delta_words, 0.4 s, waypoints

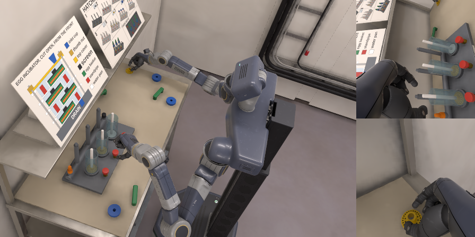R -26 1447 1624, -61 76 -23, -36 -1 93, 16, tips 15 24 124, 16 68 126, 7 43 74, -10 40 66, -21 39 60. L -30 1231 870, -58 81 5, 17 18 -97, 25, tips 14 -19 124, 15 -75 126, 7 -44 74, -10 -40 66, -21 -39 60. Base. Camera 2344, 13 75 65, 99 -17 0

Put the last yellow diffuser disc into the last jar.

R left 6 down 17 near 3 tipaway 0 close 10t500507500i500493499m500500500r500500500l500500499 L right 0 close 1t500500500i500500500m500500500l500500500 B500500500
